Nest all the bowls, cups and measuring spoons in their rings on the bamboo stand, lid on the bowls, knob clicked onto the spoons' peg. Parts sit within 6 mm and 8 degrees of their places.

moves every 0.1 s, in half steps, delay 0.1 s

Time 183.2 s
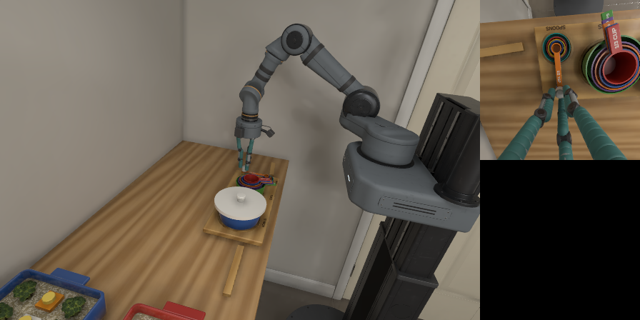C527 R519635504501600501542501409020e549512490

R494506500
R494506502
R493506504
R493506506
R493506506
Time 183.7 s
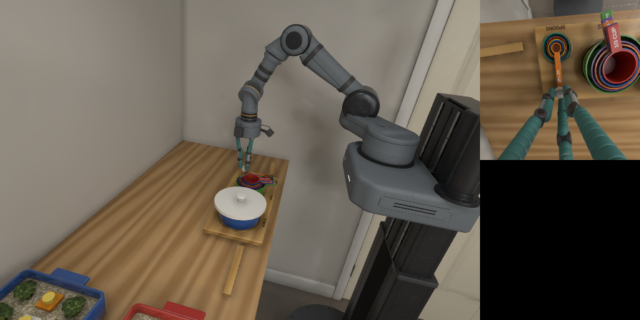C527 R519635504502600500542500409020e548513490

R494506508
R494506510
R495506512
R495506514
R497506513
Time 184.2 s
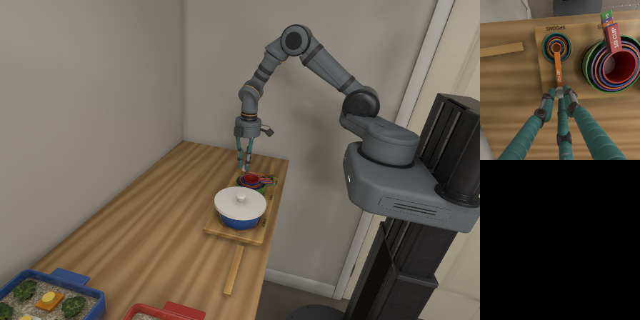C527 R519635504502600500542499409020e548513491

R499506513
R500506508
R502506506
R501506502
R502506499
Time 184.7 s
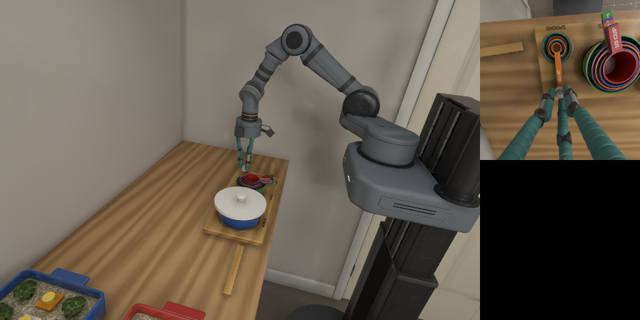C527 R519635504501600500542500409020e549512490

R501506498
hold
R501506496
hold
R501506498
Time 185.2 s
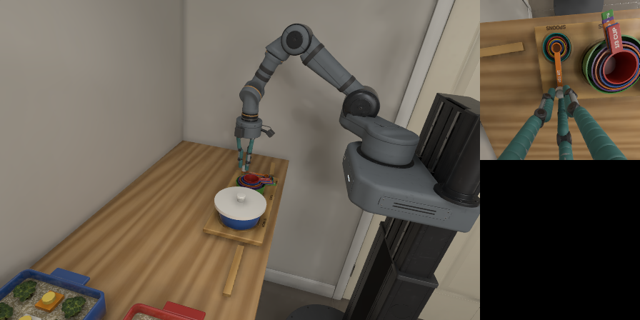C527 R519635504501600501542501409020e549512490

R503506497
R505508497
R505506497
R507506496
hold
R508508492
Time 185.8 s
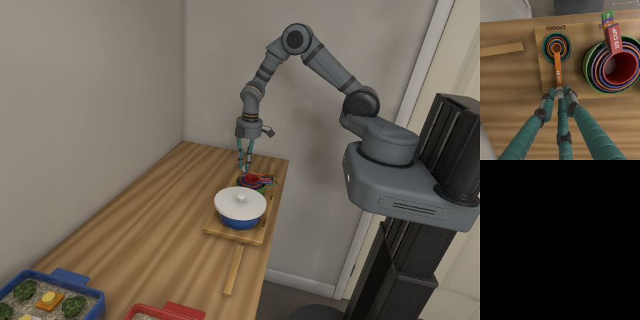C527 R519635504500600501542501409020e549511490

R510508491
R511506489
R511506487
R512508484
R510508485
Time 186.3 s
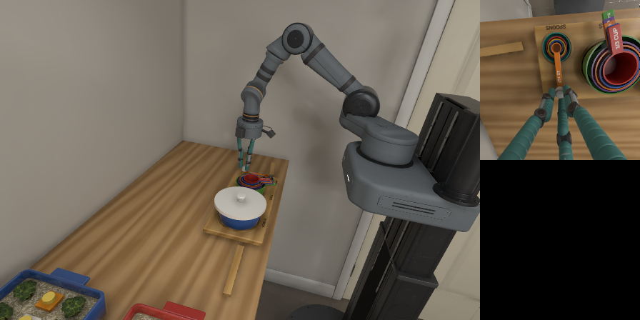C527 R519635504499600502542502409020e550511489

R508510490499500496500
R506510492501500498500
R505510495502500499500
R503510497
R503510497499500498500
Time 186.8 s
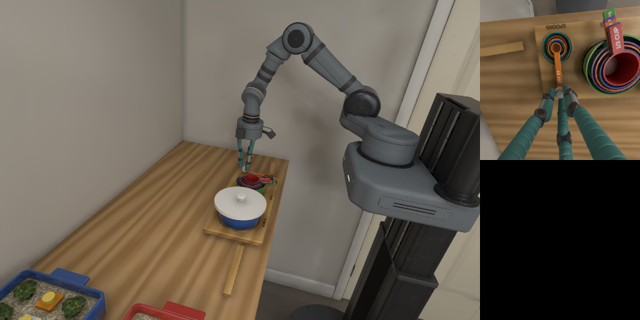C527 R519635504498600505542505409020e549511488

R503508497
hold
hold
R503506497
hold
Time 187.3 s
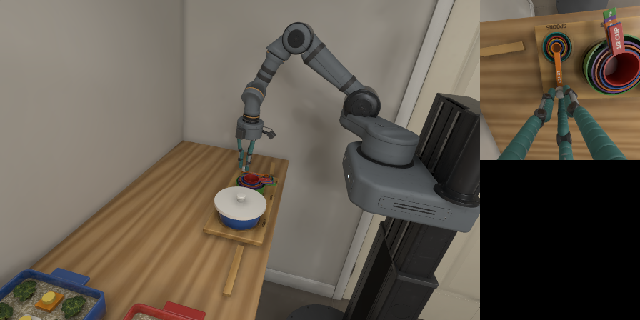C527 R519635504499600505542505409020e549511488

hold
R505506495
R504504491
R503500489
R503502489
R501506487
R500506485
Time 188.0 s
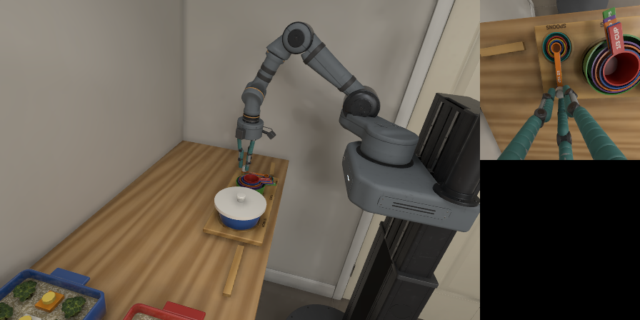C527 R519634503499600506542506409020e549511487

R500506484
hold
R501508487
R500506492496500499500
R501506496
